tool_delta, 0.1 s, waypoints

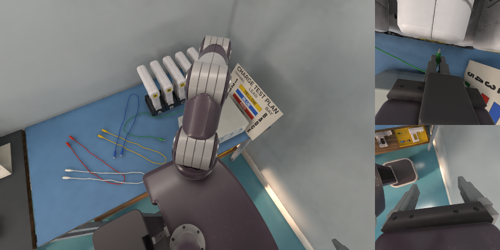R 398 480 -49, 15 90 41, 89 -30 33, 94. L 76 824 626, -15 94 30, 89 0 45, 11. Base. Head 63 63. Camera 932, 0 89 45, 100 0 0

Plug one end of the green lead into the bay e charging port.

R500496498500500500500 L500497499500500501489 B522500500 E499500
